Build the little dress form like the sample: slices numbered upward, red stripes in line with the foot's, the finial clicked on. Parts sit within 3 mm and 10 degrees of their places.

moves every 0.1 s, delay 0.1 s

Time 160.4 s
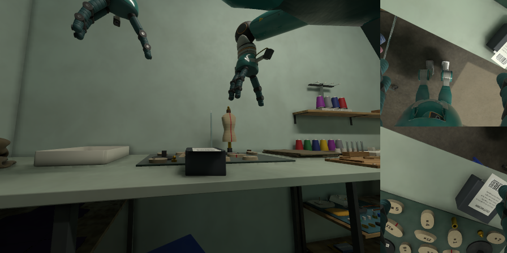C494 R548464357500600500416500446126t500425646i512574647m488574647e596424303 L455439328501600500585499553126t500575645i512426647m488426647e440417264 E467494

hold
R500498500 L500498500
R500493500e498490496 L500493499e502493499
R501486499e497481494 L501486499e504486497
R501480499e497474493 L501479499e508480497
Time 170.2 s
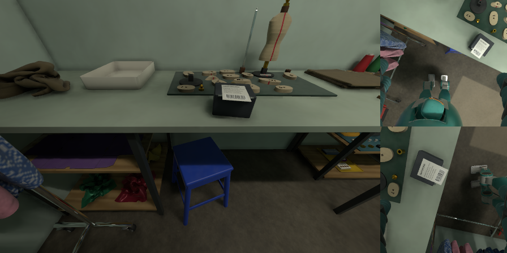C538 R545457336500600500530500405126t500425646i512574647m488574647e603428300 L484399304490596527593499537126t500575645i512426647m488426647e470394239 E477538

B507488490
B509485488
B510483486
B512481483
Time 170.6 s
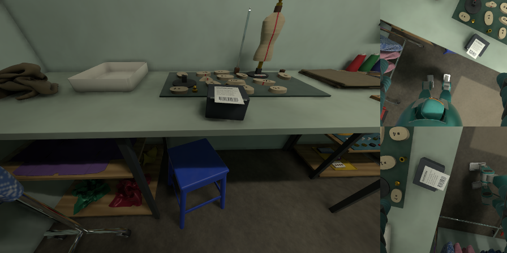C538 R545457337500600500530500405126t500425646i512574647m488574647e603428300 L484399304490596527593500537126t500575645i512426647m488426647e470394240 E477538

B514478481
B515475479
B516473478
B518471476
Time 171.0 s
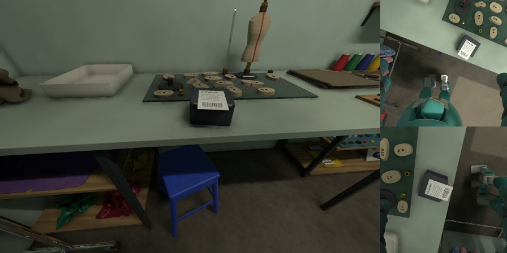C538 R545457337500600500530500405126t500425646i512574647m488574647e604428300 L484399304490596527593500537126t500575645i512426647m488426647e471394240 E477538

B519469474
B520467472
B521465471
B522463470
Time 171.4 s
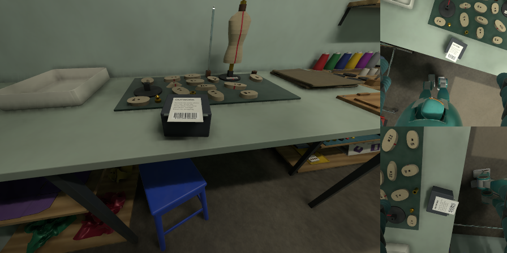C538 R545457337500600500530500405126t500425646i512574647m488574647e604428300 L484399304490596527593500537126t500575645i512426647m488426647e471394241 E477538

B522462469
B523461468
B524461467
B524460466
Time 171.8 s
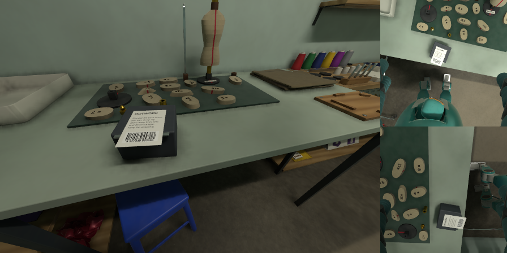C538 R545457337500600500530500405126t500425646i512574647m488574647e604428300 L484399304490596527593500537126t500575645i512426647m488426647e471394241 E477538

B524459466
B524459466
B524459466
B524459466
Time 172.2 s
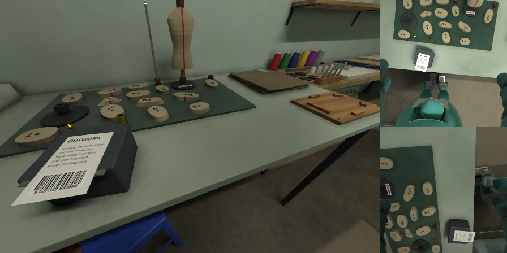C538 R545457337500600500530500405126t500425646i512574647m488574647e605428300 L484399304490596527593500537126t500575645i512426647m488426647e471394241 E477538

B524460467
B524460467
B523461468
B523462468
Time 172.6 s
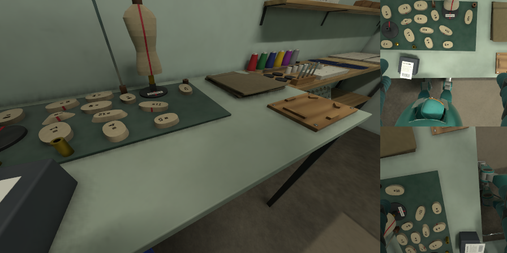C538 R545457337500600500530500405126t500425646i512574647m488574647e604428300 L484399304490596527593500537126t500575645i512426647m488426647e471394241 E477538

B522463469
B521465471
B520467472
B519468473
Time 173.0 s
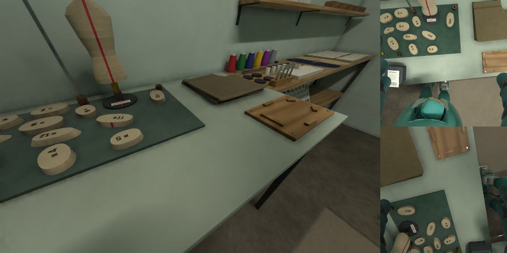C538 R545457337500600500530500405126t500425646i512574647m488574647e604428300 L484399304490596527593500537126t500575645i512426647m488426647e471394240 E477538

B518470475
B517472477
B516475479
B514477481
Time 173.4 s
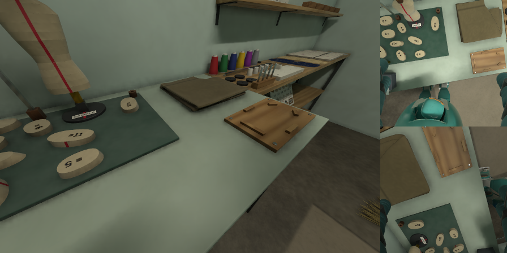C538 R545457337500600500530500405126t500425646i512574647m488574647e603428300 L484399304490596527593500537126t500575645i512426647m488426647e470394240 E477538

B512480483
B511482485
B510485487
B508487490
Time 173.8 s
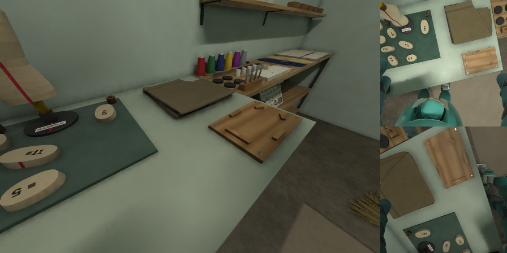C538 R545457337500600500530500405126t500425646i512574647m488574647e603428299 L484399304490596527593500537126t500575645i512426647m488426647e470394239 E477538

B506490492
B504493494
hold
hold
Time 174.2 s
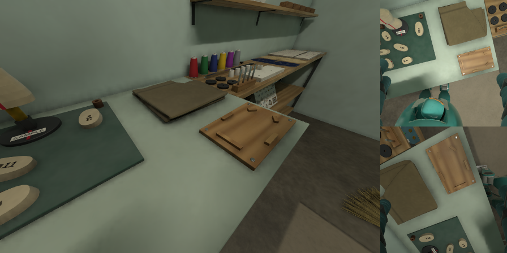C538 R545457337500600500530500405126t500425646i512574647m488574647e602428299 L484399304490596527593500537126t500575645i512426647m488426647e469394238 E477538

hold
hold
hold
hold
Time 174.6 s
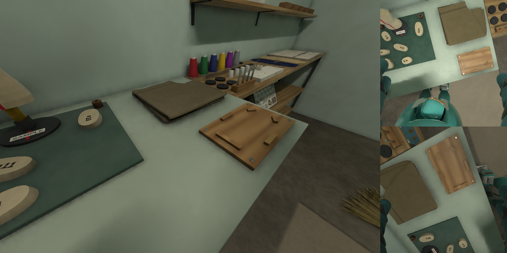C538 R545457337500600500530500405126t500425646i512574647m488574647e602428299 L484399304490596527593500537126t500575645i512426647m488426647e469394239 E477538

hold
hold
E501499
E511497
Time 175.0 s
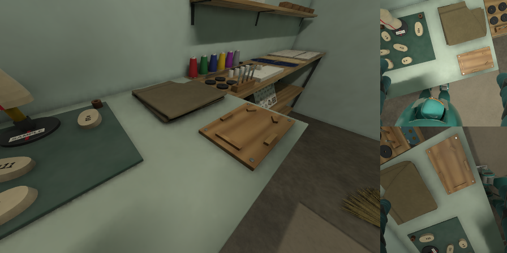C538 R545457337500600500530500405126t500425646i512574647m488574647e602428299 L484399304490596527593500537126t500575645i512426647m488426647e469394238 E477538

E534493
E566488
E598481
E625476
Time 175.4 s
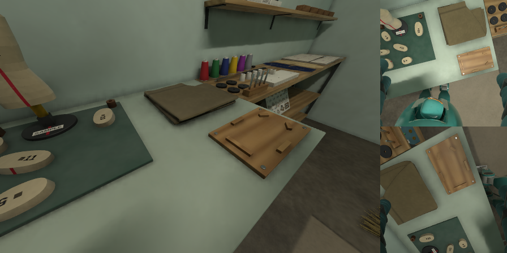C536 R561458327500600500514500401126t500425646i512574647m488574647e611428281 L496399305494596528598500521126t500575645i512426647m488426647e471395243 E487536

E644472
E653471
E650471
E637474
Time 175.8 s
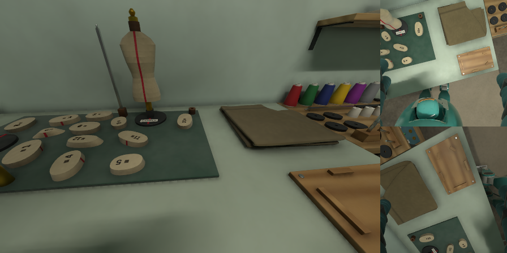C529 R604460274500600500455500411126t500425646i512574647m488574647e619431207 L538402293511596526592500462126t500575645i512426647m488426647e482397256 E521529

E614478
E583484
E549491
hold
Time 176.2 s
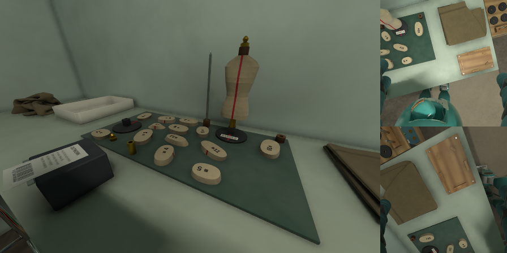C524 R612462220500600500419500441126t500425646i512574647m488574647e594432154 L562403268522596518565500424126t500575645i512426647m488426647e495399261 E549524

hold
hold
hold
hold
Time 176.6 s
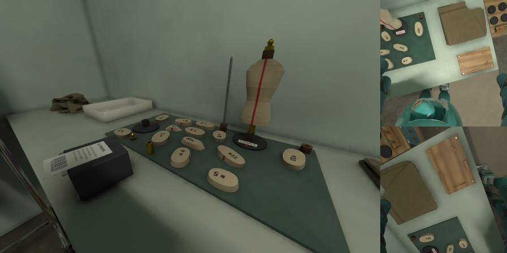C524 R611462215500600500416500446126t500425646i512574647m488574647e590432150 L563403264523596517561500421126t500575645i512426647m488426647e496399261 E552524

hold
R500505496t500505500i500495500m500495500 L497507507499499501500t500495500i500505500m500505500e486490517
R500511492t500512500i500488500m500488500 L494511512t500488500i500512500m500512500e475483531
R499513490 L491510513500499499500t500488500i500512500m500512500e474485532
R499512490t500510499i500490499m500490499 L491509511501499499500t500490500i500511500m500511500e477489524
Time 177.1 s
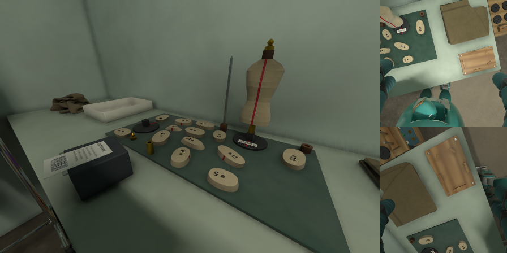C524 R611465212500600500416500446111t500435646i512563647m488563647e589434146 L561407268523596517562499421112t500565646i512436647m488436647e488394271 E552524

R500520484t500507499i500489499m500489499 L489518517500498501500t500493500i500511500m500511500
R500528476t500506500i500489500m500489500 L482525527500497501500t500494500i500511500m500511500e467492540
R499538471t500506500i500488500m500488500 L477535536499496501500t500494500i500511500m500511500e467500555
R499540469t500506500i500494500m500494500 L474538540499496501500t500494500i500511500m500511500e471510561
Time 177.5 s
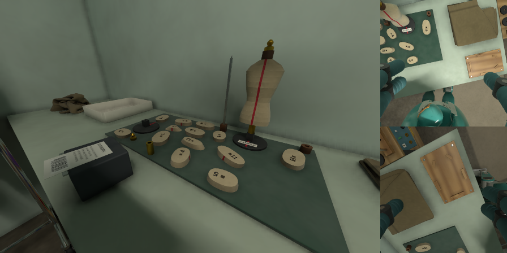C524 R611477203500600500416500446092t500443646i512551647m488551647e586438136 L554417279521596518565500424091t500557646i512449647m488449647e476391288 E552524

R499538469t500507500i500495500m500495500 L473539541499496501500t500493500i500510500m500510500e473516558
R499531474t500508500i500496500m500496500 L473539541499496501500t500492500i500504500m500504500e472519553
R500520483t500504500i500498500m500498500 L472539541500496501500t500491500i500504500m500504500
R500509492t500513500i500486499m500486499 L472538541500496502500t500492500
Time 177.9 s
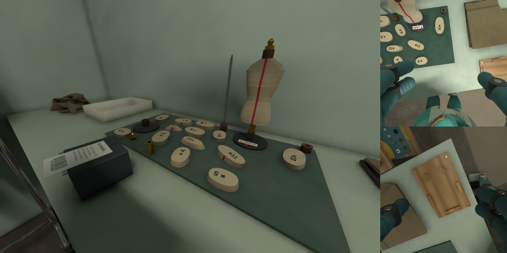C524 R610490192500600500416500446078t500451645i512546646m488546646e580442125 L543433297520596519570499428075t500548646i512456647m488456647e464399311 E552524

Rt500501500i500498500m500498500 L473541542499496502500i500508499m500508499
Rt500502500 L474540542499496501500t500503500i500501500m500501500e472527535
L473539542499496501500t500499500i500501500m500501500
L473538541499496501500t500498499i500497500m500497500
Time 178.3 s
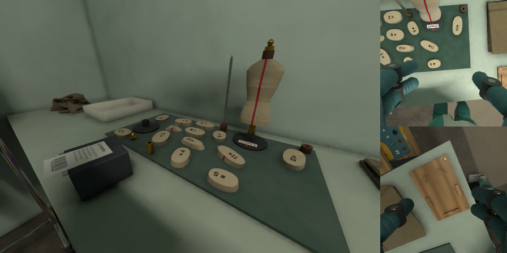C524 R610491192500600500416500446072t500454646i512543646m488543646e580442124 L531451315517597518574500433069t500546646i512460647m488460647e451410325 E552524

L473539541500496502500
L473539541500496502500
L473539542499496501500
L473539541499496501500
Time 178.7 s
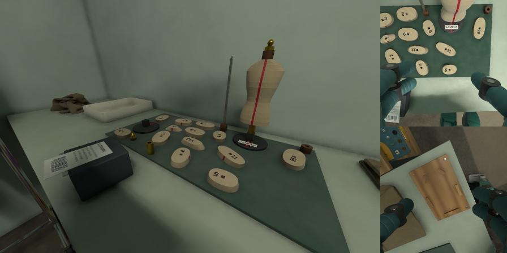C524 R610491192500600500416500446072t500454646i512544646m488544646e580442125 L520467333515597518578500437067t500542645i512458647m488458647e438421334 E552524

L473539541500496501500e473522507
L473539541500495501500
L473538541500495500500
L473538542500496500500
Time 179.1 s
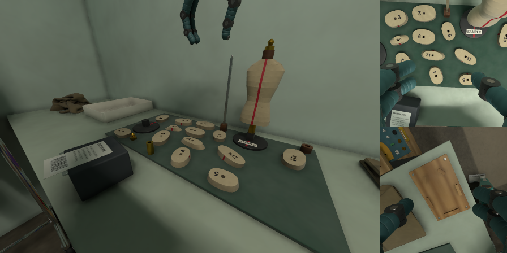C524 R610491192500600500416500446072t500454646i512544646m488544646e580442125 L509484351512597519582501443067t500542645i512458646m488458646e427431337 E552524

L473539542500496501500
L473539541499496501500
L473539542499496501500
L473539542500496501500
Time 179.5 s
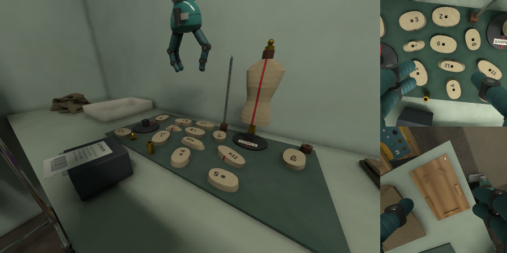C524 R610491192500600500416500446072t500454646i512544646m488544646e580442125 L497501370510598518585501447067t500542645i512458646m488458646e420439337 E552524

L473538541500495500500
L473538541500495500500e500506502
L473539542500496501500e505505504
L474538542500496501500e511506507
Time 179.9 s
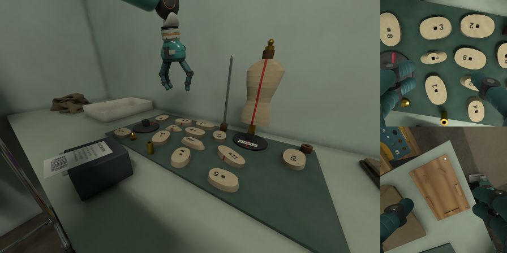C524 R610491192500600500416500446072t500454646i512544646m488544646e580442125 L486518388508598518588501453067t500542645i512458646m488458646e420442338 E552524

L473539542500496501500e512511509
L473538542500496500500
L473538541500496500500
L474536541500496500500
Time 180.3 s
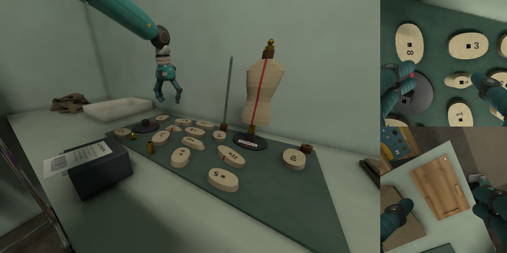C524 R610491192500600500416500446072t500454646i512544646m488544646e580442125 L474534406506598517591501459067t500542645i512458646m488458646e427448343 E552524

L476534538500496501500
L481528531500496501500
L486520522
L493510511501499500500
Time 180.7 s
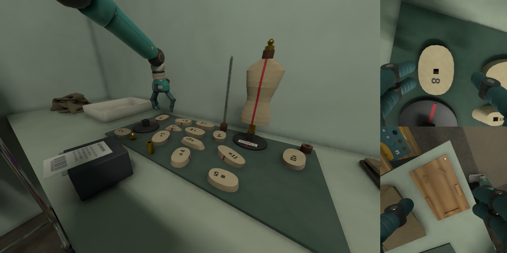C524 R610491192500600500416500446072t500454646i512544646m488544646e580442125 L466547419505599516593502463067t500542645i512458646m488458646e436458347 E552524

L498502503
hold
hold
L499508500
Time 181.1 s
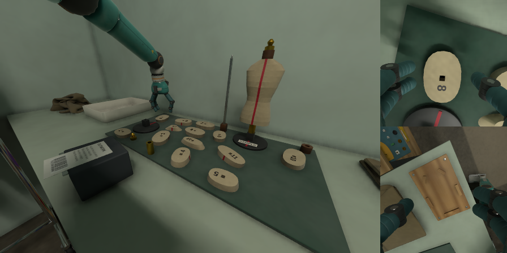C524 R610491192500600500416500446072t500454646i512544646m488544646e580442125 L465547420505598517593502463067t500542645i512458646m488458646e436459347 E552524

L498516499
L498518498
L499516498
L500513498
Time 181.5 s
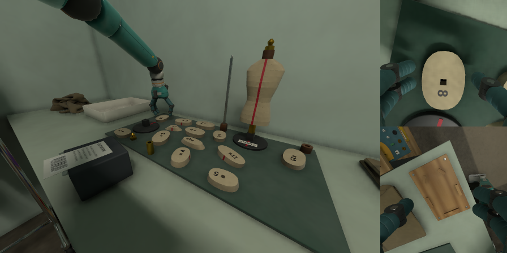C524 R610491192500600500416500446072t500454646i512544646m488544646e580442125 L464554419505599517593502463067t500542645i512458646m488458646e437463348 E552524

L500510499t500496500i500504500m500504500
L500506500t500495500i500505500m500505500
Lt500495500i500505500m500505500
Lt500495500i500505500m500505500
